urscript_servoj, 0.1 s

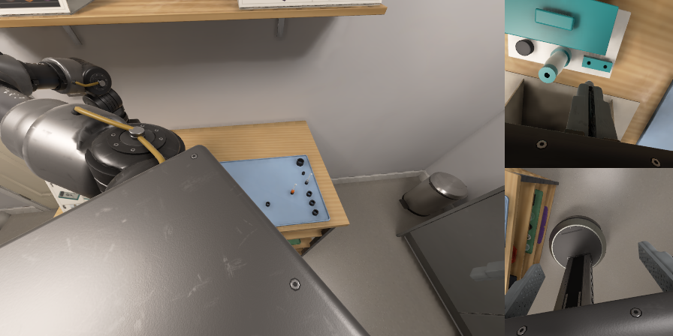R joints 125 33 -105 130 -74 25 -173, 408 -207 412, 0 0 -100, 0 -100 0, 110. L joints 71 124 -102 97 -62 7 -58, 45 729 214, 0 0 -100, 85 -52 0, 4. Torso joints 916. Base. Head 52 54. Camera 96 57 752, 37 46 -81, 78 -62 0
servoj([2.1795, 0.5695, -1.8370, 2.2737, -1.2928, 0.4331, -3.0142]) # right
rq_move(0) # right
servoj([1.2468, 2.1726, -1.7801, 1.6938, -1.0797, 0.1239, -1.0153]) # left
rq_move(247) # left
set_torso([0.916])
set_base([0.000, 0.000, 0.0000])
set_head([0.8994, 0.9401])

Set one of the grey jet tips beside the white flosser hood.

servoj([2.1783, 0.5690, -1.8373, 2.2740, -1.2924, 0.4316, -3.0135]) # right
servoj([1.3107, 2.1288, -1.9309, 1.6519, -0.9847, 0.0914, -1.0226]) # left
rq_move(255) # left
set_head([0.8977, 0.9402])
